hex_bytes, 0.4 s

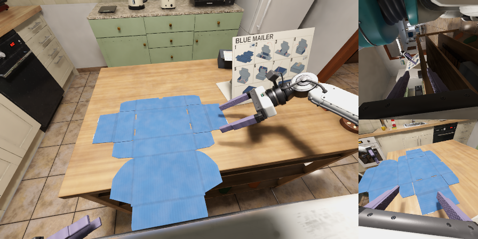R 174 431 354, -78 62 3, 20 20 96, 128. L -251 495 18, 84 0 54, 0 100 0, 60. Base. Head -9 52. Camera 1359, 0 78 62, 100 0 0

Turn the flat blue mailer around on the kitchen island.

B43783D089FD80AA4900080080080080080080087A800800800800800
